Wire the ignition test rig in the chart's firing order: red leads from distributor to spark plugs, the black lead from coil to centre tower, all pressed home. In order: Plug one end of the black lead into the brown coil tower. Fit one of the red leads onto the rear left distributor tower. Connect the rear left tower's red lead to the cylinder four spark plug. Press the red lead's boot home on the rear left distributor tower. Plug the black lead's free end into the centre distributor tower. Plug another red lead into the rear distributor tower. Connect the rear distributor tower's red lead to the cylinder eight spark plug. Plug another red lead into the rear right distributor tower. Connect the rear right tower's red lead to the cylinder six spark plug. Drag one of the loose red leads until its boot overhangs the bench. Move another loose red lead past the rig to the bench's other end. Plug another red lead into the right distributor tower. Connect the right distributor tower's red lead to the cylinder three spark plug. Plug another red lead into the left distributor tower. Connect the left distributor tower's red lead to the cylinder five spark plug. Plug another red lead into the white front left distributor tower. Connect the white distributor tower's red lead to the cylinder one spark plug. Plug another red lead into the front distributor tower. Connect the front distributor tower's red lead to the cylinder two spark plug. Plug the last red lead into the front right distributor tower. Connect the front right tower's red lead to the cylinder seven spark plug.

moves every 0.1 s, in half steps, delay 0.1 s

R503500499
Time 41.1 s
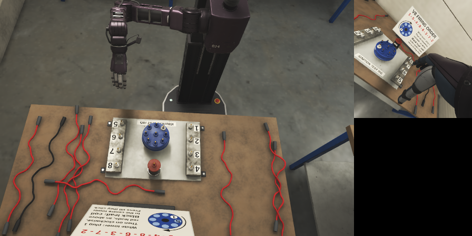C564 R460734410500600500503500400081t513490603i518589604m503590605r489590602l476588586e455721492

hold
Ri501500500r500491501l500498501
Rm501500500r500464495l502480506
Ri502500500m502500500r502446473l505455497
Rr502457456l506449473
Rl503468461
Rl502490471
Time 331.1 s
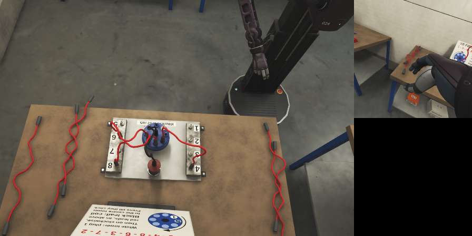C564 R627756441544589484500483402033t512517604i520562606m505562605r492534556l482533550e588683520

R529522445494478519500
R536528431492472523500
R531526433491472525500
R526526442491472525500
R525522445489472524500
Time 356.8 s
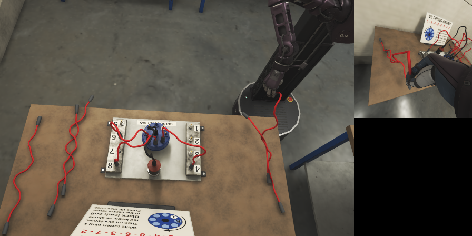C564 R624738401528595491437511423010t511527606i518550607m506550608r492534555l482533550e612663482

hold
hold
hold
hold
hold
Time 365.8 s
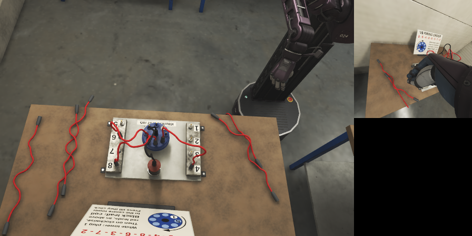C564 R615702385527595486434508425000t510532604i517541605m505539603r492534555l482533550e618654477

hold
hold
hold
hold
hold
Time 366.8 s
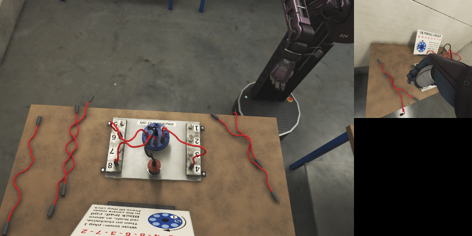C564 R615702385527595486434508425000t510532604i517541605m505539603r492534555l482533550e618654477

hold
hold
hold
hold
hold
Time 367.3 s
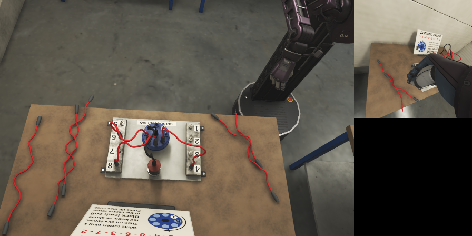C564 R615702385527595486434508425000t510532604i517541605m505539603r492534555l482533550e618654477

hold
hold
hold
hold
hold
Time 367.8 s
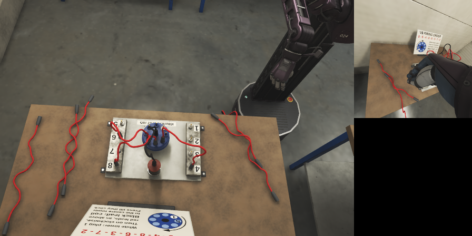C564 R615702385527595486434508425000t510532604i517541605m505539603r492534555l482533550e618654477

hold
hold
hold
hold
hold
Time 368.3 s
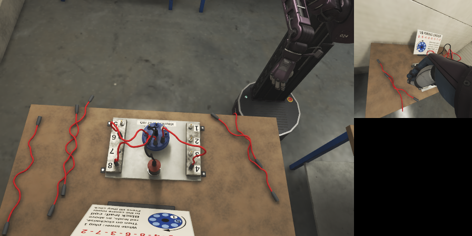C564 R615702385527595486434508425000t510532604i517541605m505539603r492534555l482533550e618654477

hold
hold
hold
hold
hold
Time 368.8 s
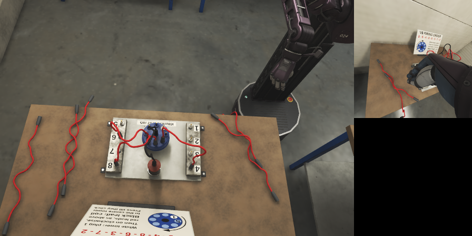C564 R615702385527595486434508425000t510532604i517541605m505539603r492534555l482533550e618654477

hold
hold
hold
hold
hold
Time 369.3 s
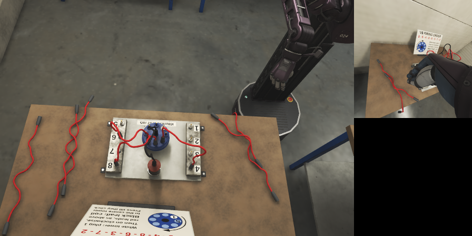C564 R615702385527595486434508425000t510532604i517541605m505539603r492534555l482533550e618654477

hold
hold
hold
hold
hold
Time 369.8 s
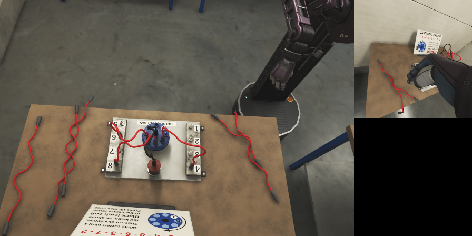C564 R615702385527595486434508425000t510532604i517541605m505539603r492534555l482533550e618654477

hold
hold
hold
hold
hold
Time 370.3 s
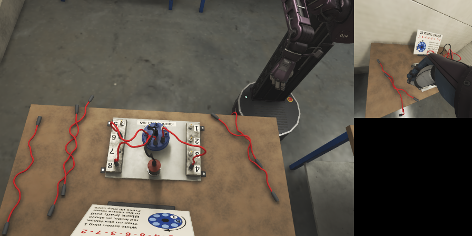C564 R615702385527595486434508425000t510532604i517541605m505539603r492534555l482533550e618654477

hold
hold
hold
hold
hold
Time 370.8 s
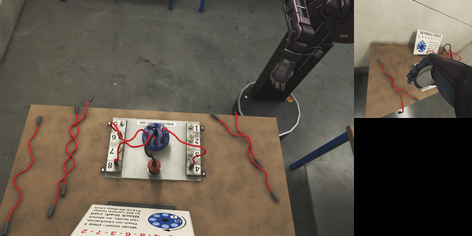C564 R615702385527595486434508425000t510532604i517541605m505539603r492534555l482533550e618654477

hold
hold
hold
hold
Rt502499500i501503501m500504501
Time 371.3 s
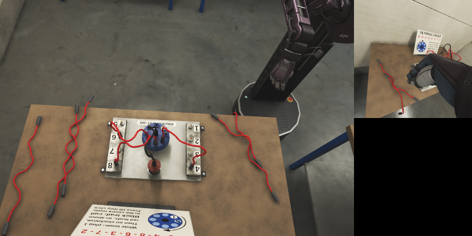C564 R615702385527595486434508425000t510532604i517541605m505539603r492534555l482533550e618654477

Rt502487500i502518500m501518502
R503496499t502485500i502520500m501522502
Rt501487500m500518501
R504498502i501508500
hold
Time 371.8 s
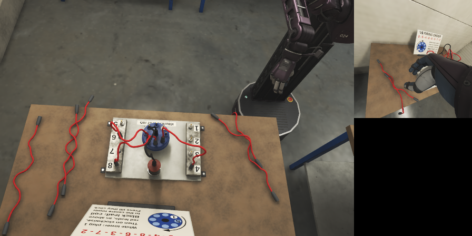C564 R615702385527595486434508425032t513517605i520561605m505562605r492534555l482533550e618653477

hold
hold
B500498502
B500494507
B499487515
B498479523
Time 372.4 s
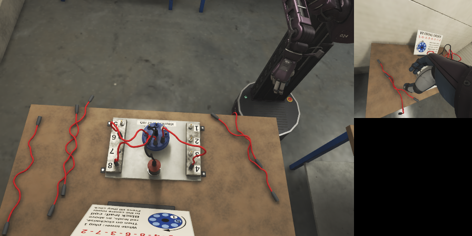C564 R616702385527595487435508424033t513516605i520562606m505563605r492534555l482533550e617653476

B498471531
B499465538
B499459544
R503500497 B498453551
B498450555
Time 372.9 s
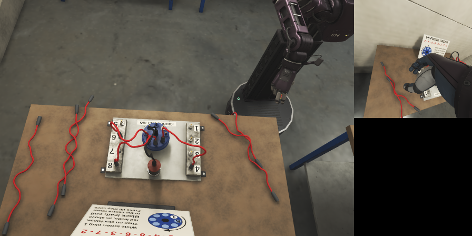C564 R615702373529595490445508417033t513516605i520562606m505563605r492534555l482533550e605654464

B499447559
B499444562
B499441564
B499439566
B499440565
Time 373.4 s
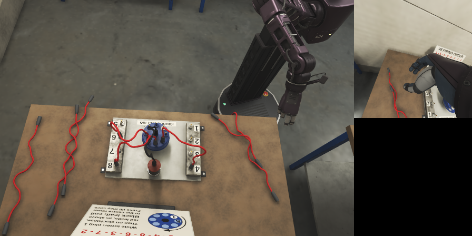C564 R618702350530595497466508406033t513516605i520562606m505563605r492534555l482533550e586654433

B499441565
B499444562
B499446559
B498450555
B498454551
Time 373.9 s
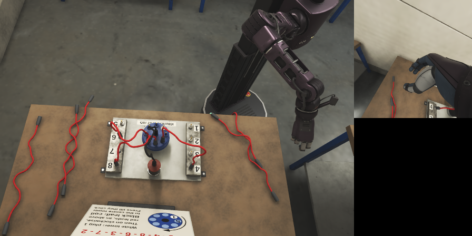C564 R626702330530595504487508401033t513516605i520562606m505563605r492534555l482533550e578653408

B499459545
B499465538
B499471532
B498478525
B499486516
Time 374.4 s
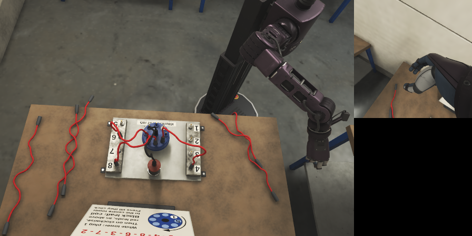C564 R634702317529595508503508400033t513516605i520562606m505563605r492534555l482533550e574653387

B499493508
hold
hold
hold
hold
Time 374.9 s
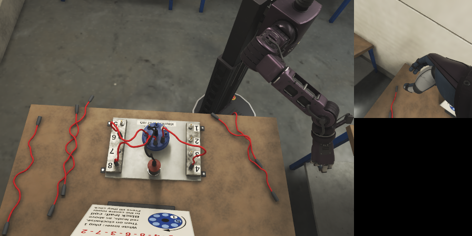C564 R636702316529595509506508400033t513516605i520562606m505563605r492534555l482533550e574653383

R496528509500486504500
R494556519500470509500
R493570525500462511500
R492566523498460510500
R494562524498460510500
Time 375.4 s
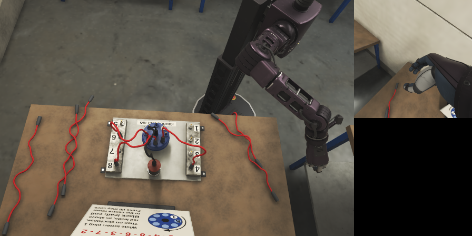C564 R635711318522597513521508403033t513516605i520562606m505563605r492534555l482533550e570659381

R494558524498462510500
R496558523498462510500
R496554523497460507500
R495554522497460507500
R493552521495460506500
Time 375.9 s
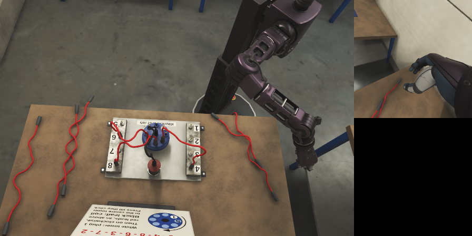C564 R632726323510598516552509415033t513516605i520562606m505563605r492534555l482533550e565671379

R494552519495460506500e486546498
R495550520494460504500e487544499
R495550520494462504500
R495550520492460503500
R494550519492460503500
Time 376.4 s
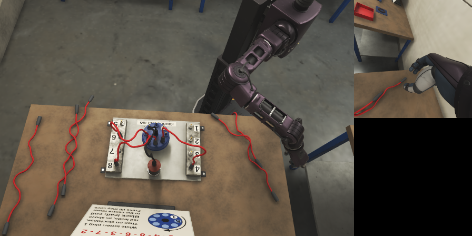C564 R630740328499599513579508440033t513516605i520562606m505563605r492534555l482533550e561684378

R494548519493460501500
R495548520493462501500
R495548520491462500500
R493548521490462498500
R493550521490460498500
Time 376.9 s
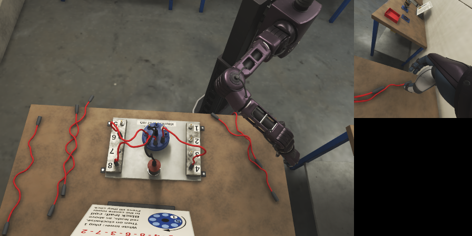C564 R628753332496600504595505469033t513516605i520562606m505563605r492534555l482533550e560690379

R493550521488460497500
R493550521488462497500
R493550521489462495500
R493552521489462495500
R494554519487462494500
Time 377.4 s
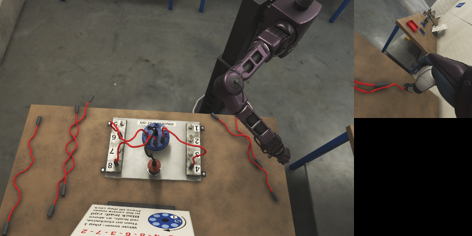C564 R626764337499600495600501499034t513516605i520562606m505563605r492534555l482533550e560693378

R492556518485462493500
R493558516486462492500
R493558515486464492500
R496564514486464492500
R498566510487464490500
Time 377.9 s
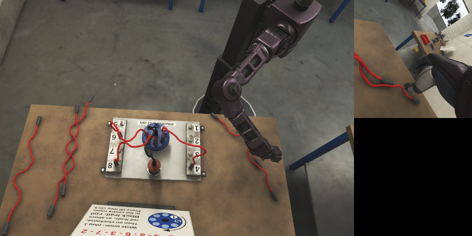C564 R624780341510598484594496534034t513516605i520562606m505563605r492534555l482533550e561705379

R497568507485464489500
R496566505487468490500
R497546503490478493500
R500524500495488498500
R502508501
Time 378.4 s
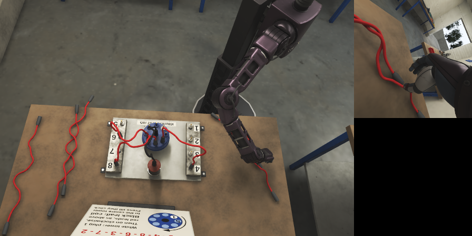C564 R624795341523595479582493557034t513516605i520562606m505563605r492534555l482533550e564719380

R504502502
R504500502
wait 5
R502498501
hold
hold
hold
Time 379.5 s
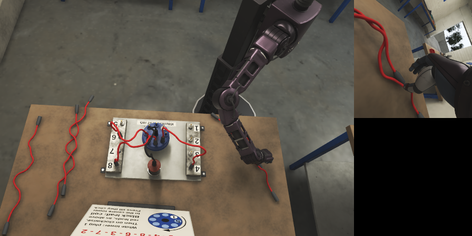C564 R624795341523595479581493558034t513516605i520562606m505563605r492534555l482533550e564719380

R509516519
R514532537
R514542537
R510540522
R504536511
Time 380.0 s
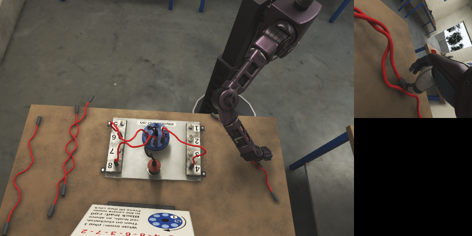C564 R626801346523595479581493558034t513516605i520562606m505563605r492534555l482533550e564722381

R502528505
R501516503
hold
hold
R503506499
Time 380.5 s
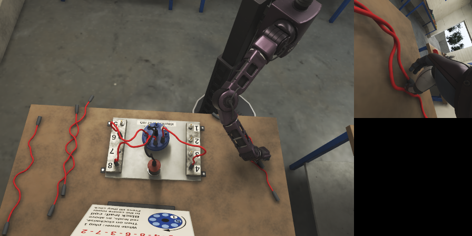C564 R626806347523595478582494558034t511516604i520562606m505563605r492534555l482533550e566726382

Rt502500500
hold
R503506499501500498500t503500500
hold
hold
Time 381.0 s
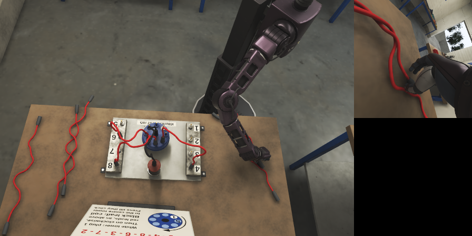C564 R626806347523595478582494557033t512516604i520562606m505563605r492534555l482533550e565726382

hold
Rt503500501
hold
Rt501505500i500493499m500496500
hold
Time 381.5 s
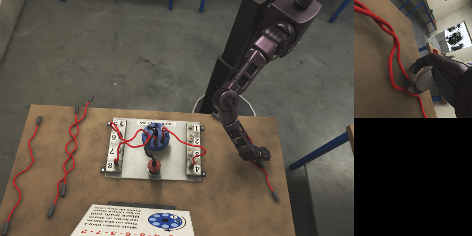C564 R626805347523595478582494557033t512516605i520562606m505563605r492534555l482533550e565726382

Rt501506500i500494500m500496501
Ri500496500m500496500
Rt500504500i500496500m500495500
Rt500505500i500494500m500495500
Rt501505500m500495500
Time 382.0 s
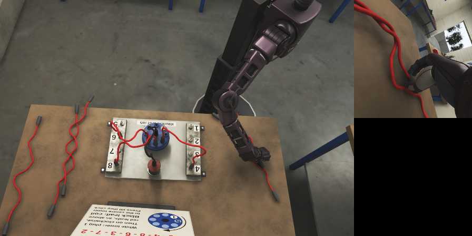C564 R626806347523595478582493557020t512521605i520553605m505555605r492534555l482533550e566726383

Rt501505500i500494500m500495500
Rt500505500i500493500m500495500
Rt500503500i500492499m500495500
Rt500500499i499491499m500500499
Rt500500499i499491498
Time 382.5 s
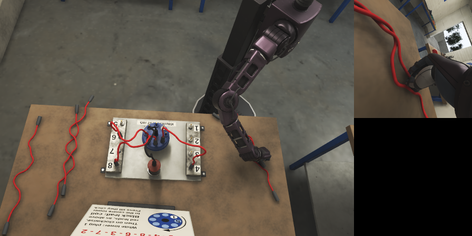C564 R627806347524595479582492557010t513526605i521547606m505550606r492534555l482533550e566727383

Ri499492498
Rt500507499i499495498m500496499
Rt501514496i498494497m500493498r500500498l500501498
R499504502t502520494i497492496m500491497l501500498
R500494496t503521493i497492496m499491496r500500497l501500498
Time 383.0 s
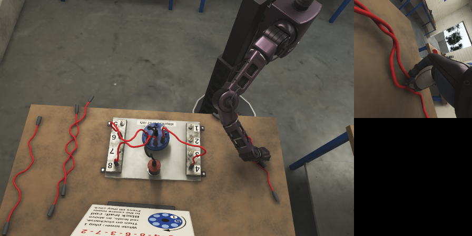C564 R626806347524595479582493557007t512525605i520541605m506548605r492534554l482533548e566727383

R501476483l501500498
R500462471499504502500t503518494i498493497m499493497r500500498
R496456465499510502500t502516496i499494498m500494498r500500498l500500498
R487462466499516502500r500500498l500500498
R475472467499520502500r500500498
